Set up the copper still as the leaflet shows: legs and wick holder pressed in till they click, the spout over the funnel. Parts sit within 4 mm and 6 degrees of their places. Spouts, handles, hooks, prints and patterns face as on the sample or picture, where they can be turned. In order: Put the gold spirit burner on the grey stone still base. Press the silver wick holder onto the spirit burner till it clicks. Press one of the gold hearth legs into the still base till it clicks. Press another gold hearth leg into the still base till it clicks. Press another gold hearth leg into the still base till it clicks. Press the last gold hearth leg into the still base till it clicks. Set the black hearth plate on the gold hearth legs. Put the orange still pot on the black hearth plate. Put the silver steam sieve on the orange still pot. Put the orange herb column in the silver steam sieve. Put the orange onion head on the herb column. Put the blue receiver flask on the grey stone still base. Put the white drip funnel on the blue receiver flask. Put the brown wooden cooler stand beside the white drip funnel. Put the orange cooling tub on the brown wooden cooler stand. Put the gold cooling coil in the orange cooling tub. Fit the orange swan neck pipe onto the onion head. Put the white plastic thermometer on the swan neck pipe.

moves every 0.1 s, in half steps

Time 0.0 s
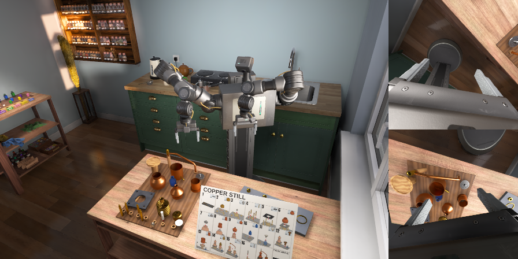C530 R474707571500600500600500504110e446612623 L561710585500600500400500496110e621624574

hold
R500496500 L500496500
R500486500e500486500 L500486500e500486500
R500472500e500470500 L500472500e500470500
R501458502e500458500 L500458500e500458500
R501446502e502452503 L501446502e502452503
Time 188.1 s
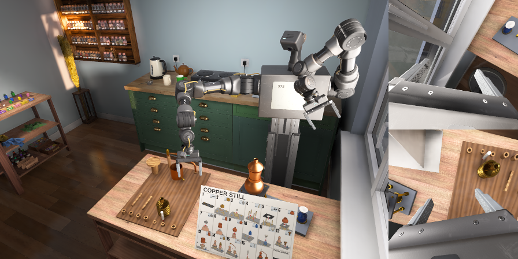C530 R474719509501596472400500498100e474633587 L649662524548580464417555513110e659561535

R412514576506498501500
R413512581506496501500
R414512582506496501500
R418512584506496501500
R419514589506498501500
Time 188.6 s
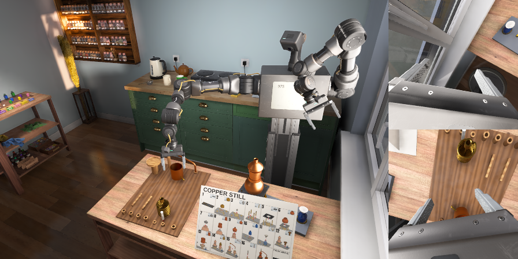C530 R453722530501597477400500495100e471635601 L649662524548580464417555513110e659562535

R424514588506498501500
R425514590506496501500
R423512591507496502500
R424512592507496502500
R427512593506498501500
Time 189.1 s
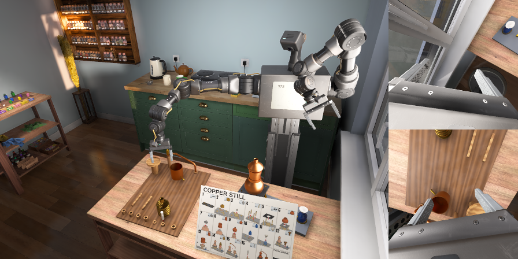C530 R433725553502598481400500492100e471638610 L649662524548580464417555513110e659562535

R430514593506498501500
R432516589506498501500
R437520583506496501500
R453532561
R470544540504498502500
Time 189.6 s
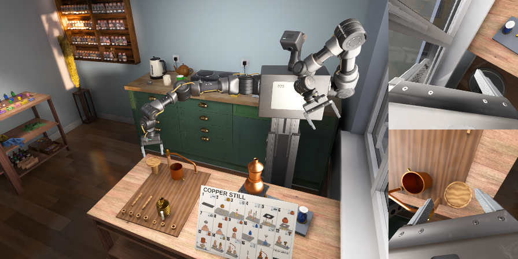C530 R418730574502599485401501489100e471641608 L649662524548580464417555513110e659561535

R483540520
R493528508
hold
R500504500
hold
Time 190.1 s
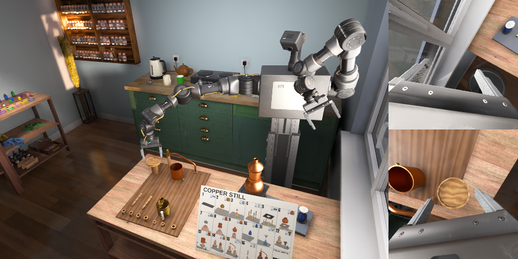C530 R415737577502599486401500489100e471645606 L649662524548580464417555513110e659561535

hold
hold
R503514500
R501530502
R501540502
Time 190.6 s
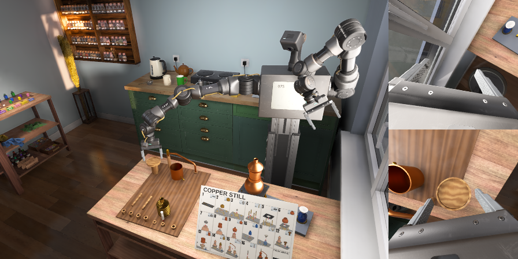C530 R415741577502599487401500489100e471647605 L649662524548580464417555513110e659562535

R500538500
R500532497
R500522500
R500510500
hold
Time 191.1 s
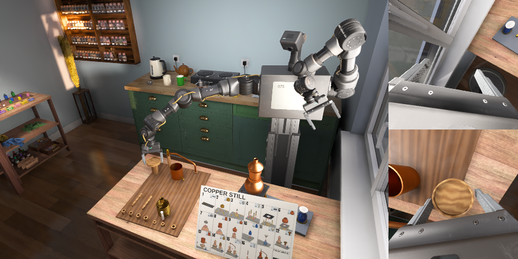C530 R415747577502599486401500489100e472651603 L649662524548580464417555513110e659562535

R502500499
R501500502500500500460
R500500500500500500460
R500500500500500500460
R502500499500500500460
R501500502500500500490
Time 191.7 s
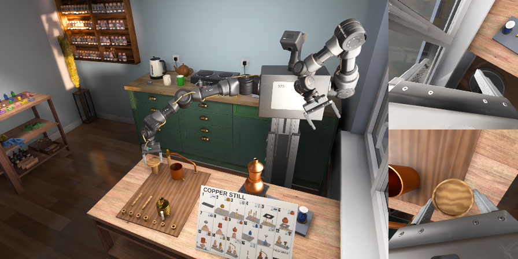C530 R415747577501599486401500489089e472651603 L649662524548580464417555513110e659562535

R501500502500500500490
R500500500500500500490
hold
hold
hold
hold
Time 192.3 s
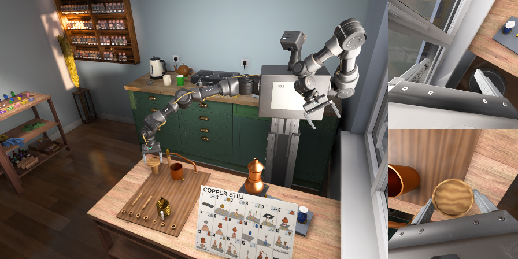C530 R415747577502599486401500489089e472651603 L649662524548580464417555513110e659562535

R500484500
R502468499
R507450490
R519440478
R535442453
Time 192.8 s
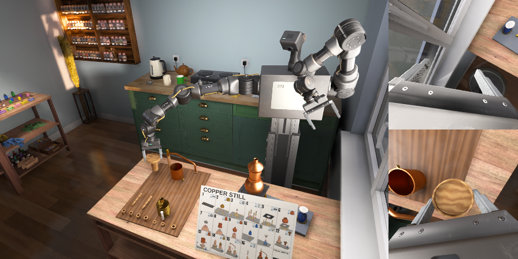C530 R417737574501599486401500489089e471645606 L649662524548580464417555513110e659562535

R551450431
R562462416
R567470409
R570474407
R571474409
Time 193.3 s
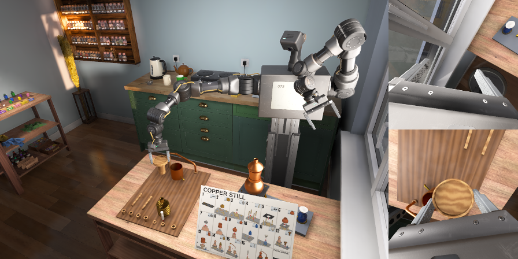C530 R433729552501599487401500489089e471639606 L649662524548580464417555513110e659562535

R571474409
R574474412
R576474412
R576474415
R579474415
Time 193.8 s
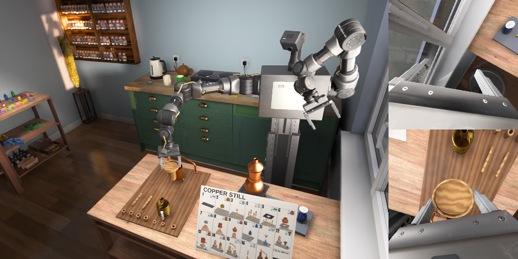C530 R452722529501599486401500489089e472637595 L649662524548580464417555513110e659562535

R580472417
R584474422
R586472425
R589472428
R591472431e526480438
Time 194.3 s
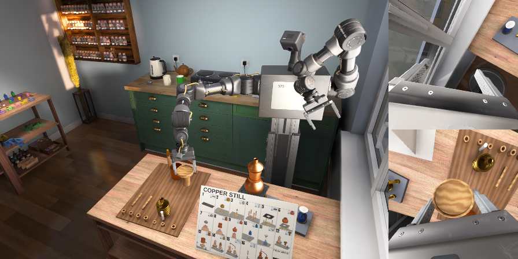C530 R473716510501599486401500489089e477634580 L649662524548580464417555513110e659562535

R595472433e530468437
R596472438e535464436
R601472441e537470437
R600472447e540470440
R601472451e544470439
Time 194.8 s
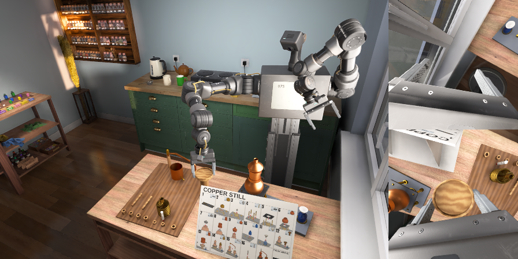C530 R498709494501599486401500489089e485626563 L649662524548580464417555513110e659561535

R605472456
R608472461e549474443
R608474464e555466443
R610472467e557466447
R611472471
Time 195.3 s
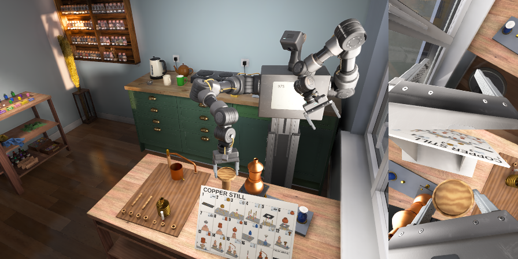C530 R525702484501599486401500489089e498618549 L649662524548580464417555513110e659561535

R615472476
R614472479e569466453
R611474481e573464455
R614478484e573472457
R618486486
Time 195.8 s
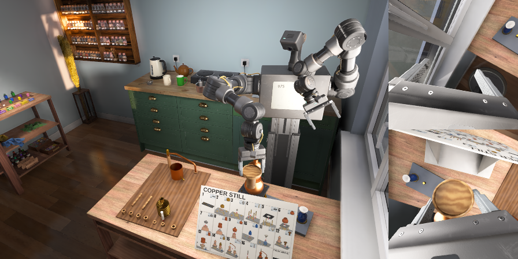C530 R553696479501599486401500489089e515612537 L649662524548580464417555513110e659561535

R614500489
R604520492
R598538494
R584562494
R573578497
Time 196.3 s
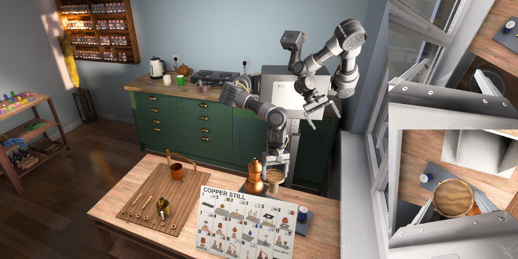C530 R578705477501599487401500489089e533617526 L650662524548580464417555513110e659561535

R563590497
R563594497
R565596496
R563592497
R552578499
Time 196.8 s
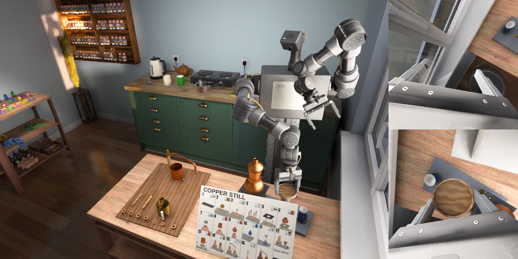C530 R594729476501599487401500489089e547634520 L649662524548580464417555513110e659561535

R537564499
R520544500
R508528501
R500512500
hold
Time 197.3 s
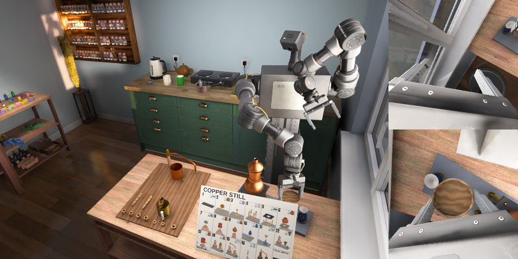C530 R598738476502599486401500489089e553642519 L649662524548580464417555513110e659561535

hold
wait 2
R500506500
R500514500
R501518502
R500516500
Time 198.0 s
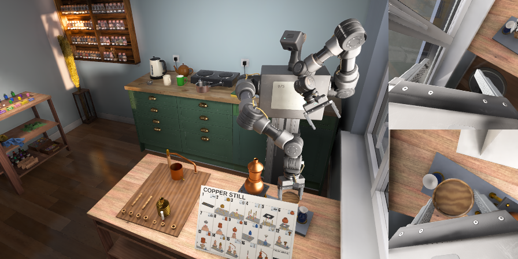C530 R598740476502599486401500489089e554644519 L649662524548580464417555513110e659561535

R500516500
R500518500
R500518500
R500516500
hold
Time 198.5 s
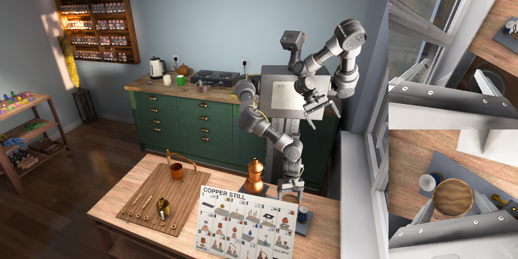C530 R598744476502599486401500489089e554647519 L649662524548580464417555513110e659561535

hold
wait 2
R498504501500500500510
R498504501500500500508
hold
R500502500
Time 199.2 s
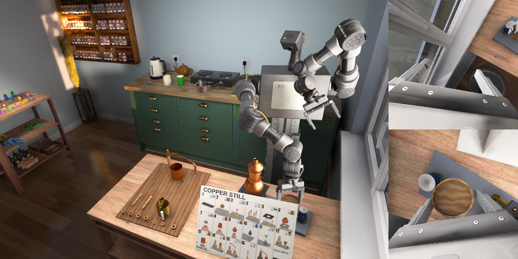C530 R598745476502599486401500489099e554647519 L650662524548580464417555513110e659561535

hold
hold
hold
hold
hold
R500488500
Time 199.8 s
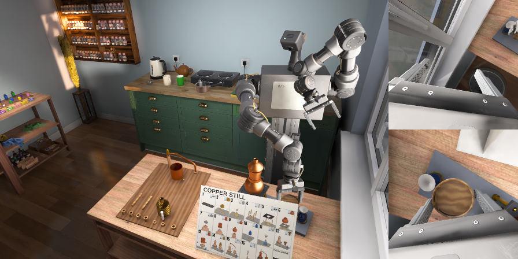C530 R598745476502599486401500489097e554647519 L649662524548580464417555513110e659561535

R500474500
R500456500
R500444500
R500424500
R500408500
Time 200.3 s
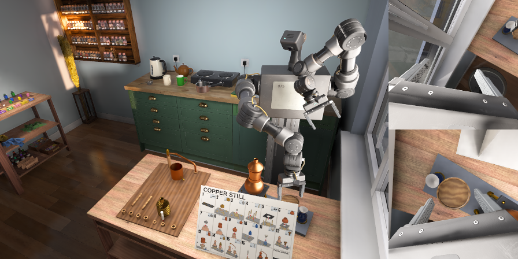C530 R598733476502599486401500489097e552639519 L649662524548580464417555513110e659561535

R500398500
R500396500
R500394500
R501394502e504412515
R501406502e506414518
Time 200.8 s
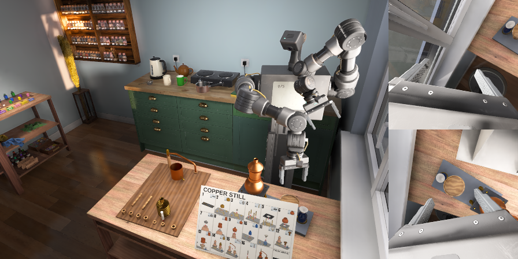C530 R598707476502599486401500489097e550620521 L649662524548580464417555513110e659561535

R500420500
R500442500
R499462498
R499482498
hold
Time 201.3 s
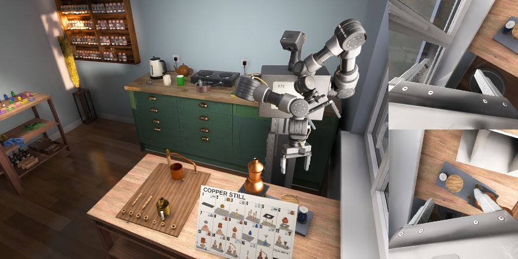C530 R598693476502599486401500489097e551610524 L649662524548580464417555513110e659561535

hold
R501500502
hold
B500500495
B500500481
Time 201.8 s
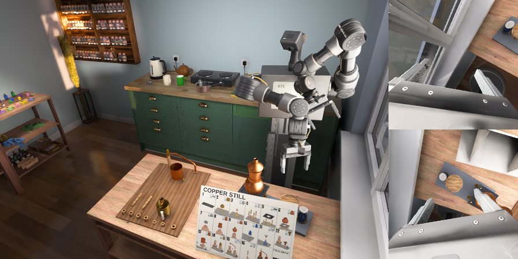C530 R597693476501599486401500490097e551610524 L649662524547580464417555513110e659561535

R497500500 B500500462
B500500448
R492500503 B500500443
L494498502 B500500448
B500500462
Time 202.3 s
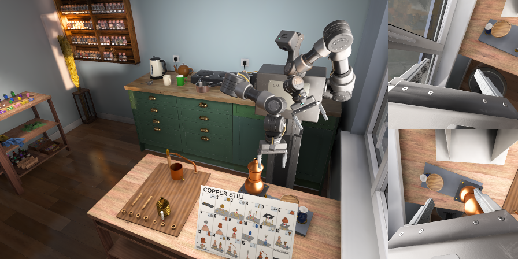C530 R572693485499599486400500508097e537610539 L632662523540580456421555528110e646561532

B500500482
R508500497 L509502498
R508500497
R503500498
hold
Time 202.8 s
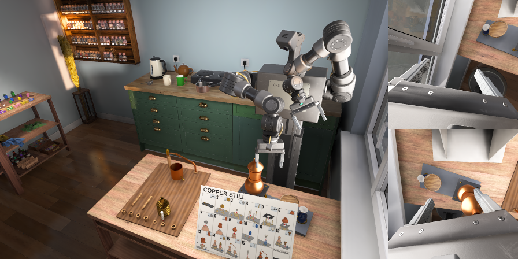C530 R571693486499599486400500509097e535610542 L632662522539580455421555529110e643562531

hold
hold
hold
hold
R488494507e490484510
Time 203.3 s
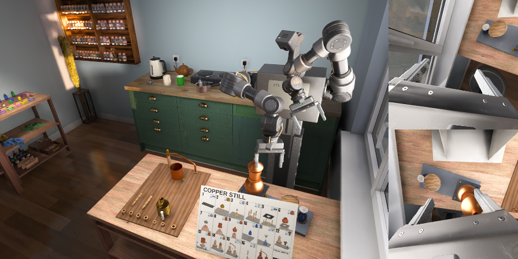C530 R571693486499599486400500509097e535610542 L631662522539580455422555529110e643562531

R470486520500498500493e476470521
R448476534e453466533
R435470544500496500500e437470543
R420474550500496500500e423476551
R414482555500494500500e416482558
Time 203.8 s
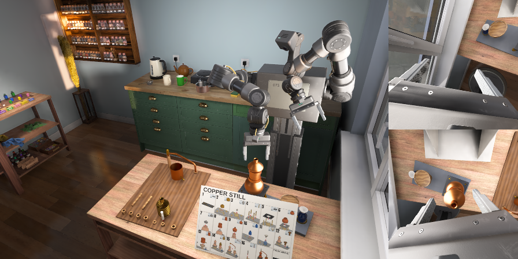C530 R556687496499599486400500506090e522603551 L631662523539580455422555529110e643562531

R409492559
R406500561502494499500
R406510561
R407520560501494502500
R412532556
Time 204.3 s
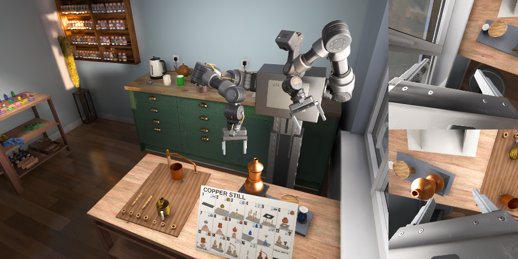C530 R532689511499599486400500502090e501603568 L631662523539580455422555529110e643561531

R414542555500496500500e437526563
R414548555502496499500e439530566
R414548555500494500500e445530567
R414550555
R414548555500496500500
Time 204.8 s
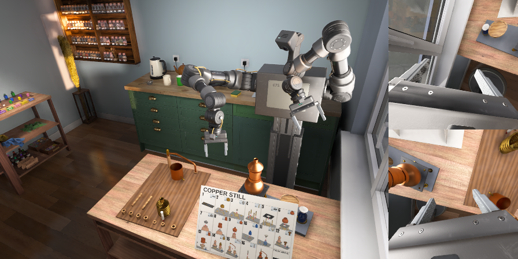C530 R511702525500599486400500498090e486611585 L631662523539580455422555529110e643562531

R417548556500496500500
R417548556500494500500
R415546554
R414548555501496502500
R415548554501496502500
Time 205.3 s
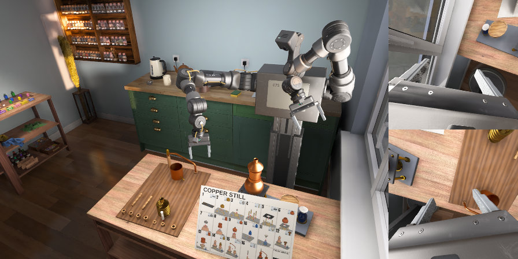C530 R489714539501599486400500493090e477621602 L631662523539580455422555529110e643562531

R414548555500496500500
R414548555500496500500
R414548555498496501500
R415548554498494501500e489546551
R415546554e490546550
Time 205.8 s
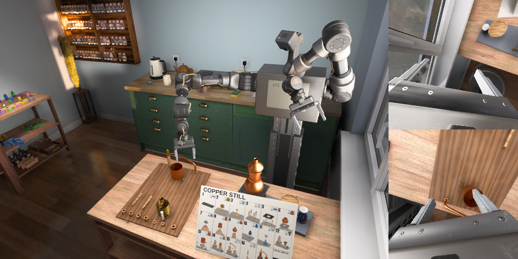C530 R467726553502599486401500489090e473630617 L631662523539580455422555529110e643561531

R418546554501496502500
R423548551501496502500
R444548535
R464548522500498500500
R484536509
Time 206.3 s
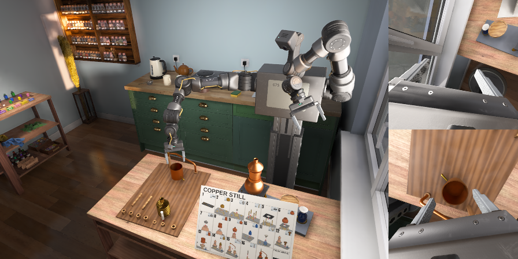C530 R453738563502599487401500487090e472638622 L631662523539580455422555529110e643561531

R495524504
R500512500
hold
hold
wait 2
R502518499
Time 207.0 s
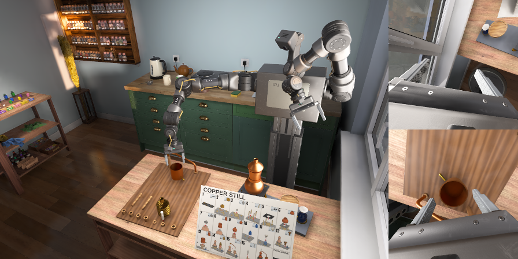C530 R452741563502599487401500487090e472640621 L631662523539580455422555529110e643561531

R502536499
R502550499
R500548500
R500538500
R500526500498500501500
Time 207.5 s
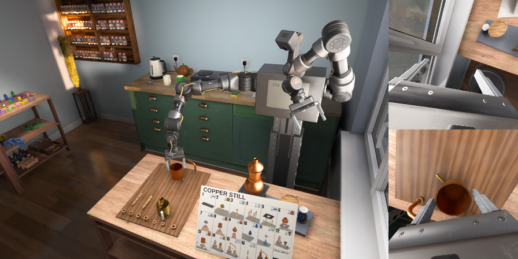C530 R452751563502599487401500487090e473645618 L631662522539580455422555529110e643561531

hold
hold
R500500500
R500500500500500500460
R500500500500500500460
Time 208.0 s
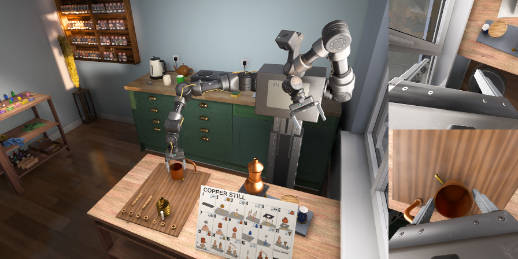C530 R452753563502599486401500487090e473646618 L631662523539580455422555529110e643561531

R500500500500500500460
R501500502500500500460
R501500502500500500490
R500500500500500500490
R500500500500500500490
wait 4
R500486500
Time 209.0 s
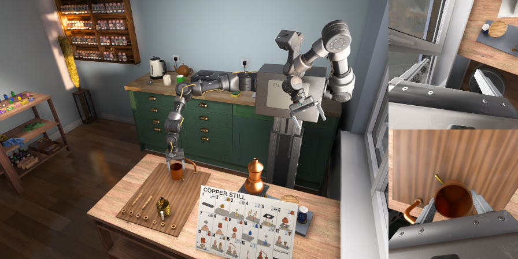C530 R452753563502599486401500487078e473646618 L631662523539580455422555529110e643561531

R502470499
R507450490
R513438478
R527440452500498500500e502466476
R540448427500496500500
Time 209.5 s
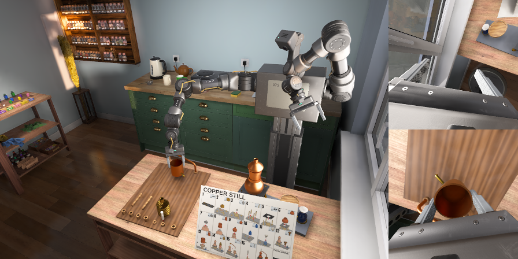C530 R455742559502599486401500486078e472641618 L631662523539580455422555529110e643561531

R551462411500494500500
R553468405500494500500
R558474404500494500500
R559474405500496500500
R562474406500496500500
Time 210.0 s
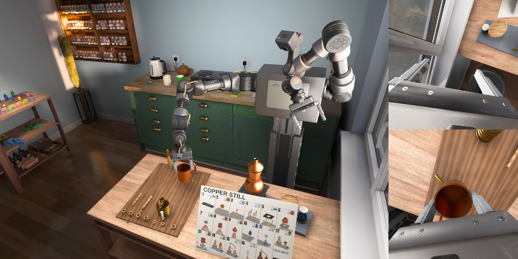C530 R468734535502599486402500482078e476637599 L631662522539580455422555529110e643562531

R563474407500494500500
R566472408500494500500
R568472414500494500500
R573472415498494501500
R576472418498494501500e549482423
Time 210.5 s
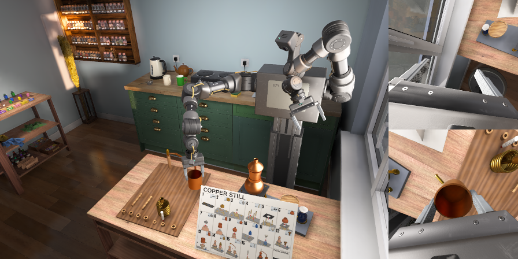C530 R484728512503599487403500477078e485635578 L631662522539580455422555529110e643562531

R579472422500494500500
R582470426499494498500
R587472432
R592470436498494501500
R595468443500494500500
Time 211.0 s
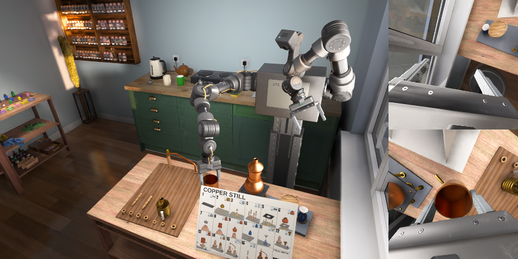C530 R505722494504599486404500472078e498631561 L631662522539580455422555529110e642561531

R599470448500494500500
R601470454500494500500
R604472459500494500500
R605472466500494500500
R605472470500494500500
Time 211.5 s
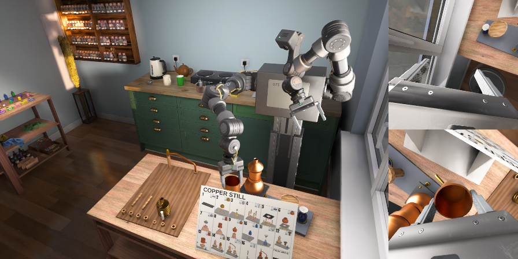C530 R531715482504599487406500467078e514628548 L631662522539580455422555529110e642561531

R608472476500494500500
R611472481499494498500
R610480487
R612490488500494500500
R614504492500494500500
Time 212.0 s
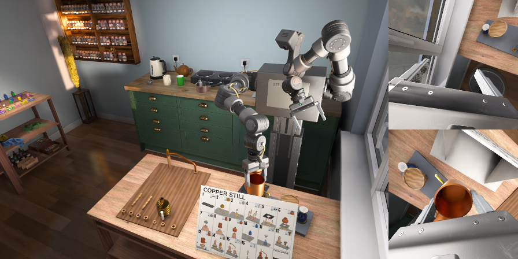C530 R558710477505599487407500463078e530626540 L631662523539580455422555529110e642561531

R614514494500494500500
R613518497500496500500
R612516498500494500500
R607520502
R597524502499496498500
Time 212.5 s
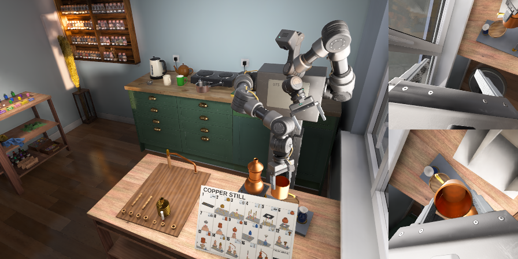C530 R587714476506599488409500459078e550630533 L631662522539580455422555529110e642561531

R574534502499496498500
R546542501
R523538500
R508526501
hold
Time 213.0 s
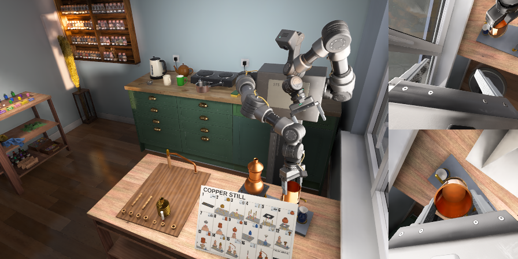C530 R598723475506599487410500457078e559637532 L631662522539580455422555529110e642561531

R498502501
hold
hold
hold
R500504500
R500510500
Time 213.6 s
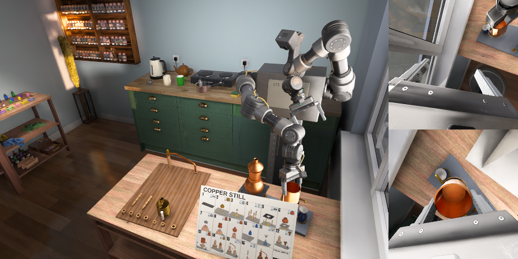C530 R598724475506599487410500457078e559637532 L631662522539580455422555529110e642561531

R500514500
R500514500501502502500
R500514500
R501512502
R498506501
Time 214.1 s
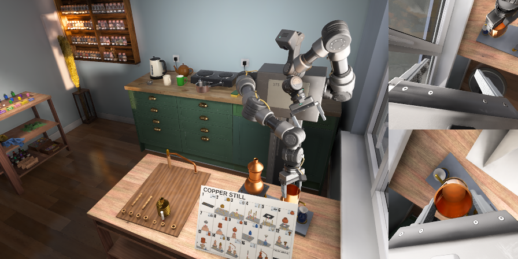C530 R598728475506599488409500458078e561640532 L631662522539580455422555529110e642561531

hold
R498504501500500500500
hold
hold
R500504500500500500510
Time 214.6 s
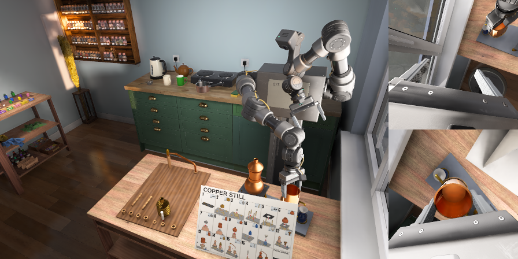C530 R598728475506599487409500458078e561640532 L631662523539580455422555529110e642561531

R498504501500500500509
hold
R500504500
hold
hold
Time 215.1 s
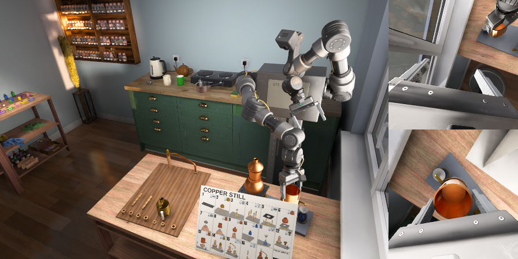C530 R598729475506599487409500458087e561640532 L631662522539580455422555529110e642561531

hold
hold
hold
R500486500
R498470501
R493450500
